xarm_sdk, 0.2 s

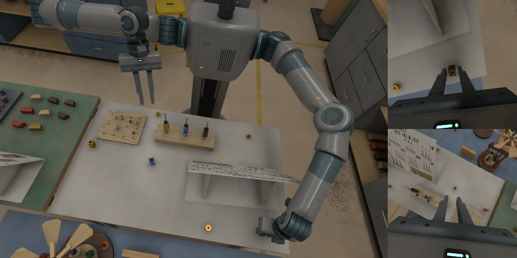R 443 -235 1160, 37 13 -92, 34 -94 0, 26. L 775 293 855, 0 0 -100, 11 99 0, 35. Base. Camera 898 -37 1756, -52 -2 -85, -15 99 7
right.set_servo_cartesian([442.8, -235.4, 1159.8, 179.9, -23.0, 20.1])
right.set_gripper_position(175)
left.set_servo_cartesian([775.2, 292.6, 854.7, 179.9, -0.1, 173.5])
left.set_gripper_position(236)
base.move(0.0, 0.0, 0.0)

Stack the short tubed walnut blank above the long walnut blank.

right.set_servo_cartesian([442.9, -235.4, 1159.7, 179.9, -23.0, 20.1])
right.set_gripper_position(171)
left.set_servo_cartesian([775.1, 292.2, 854.8, 179.9, -0.1, 173.5])
base.move(0.2, 0.0, 0.0)
